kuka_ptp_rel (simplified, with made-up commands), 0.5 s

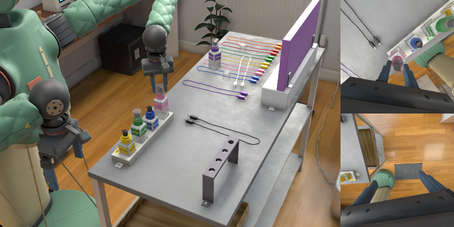R joints 110 82 -85 128 107 -107 48, 523 -444 286, 0 0 -100, 0 -100 0, 110. L joints 115 52 -108 135 101 -81 17, 540 165 158, 1 1 -100, -89 -46 -2, 32. Torso joints 570. Base. Camera 1051 -1091 998, -29 76 -58, 95 32 -4

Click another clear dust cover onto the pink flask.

L: PTP_REL {A1 -0.64, A2 -0.19, A3 -1.39, A4 0.23, A5 -1.60, A6 1.20, A7 0.34}
L: GRIP(22.4)
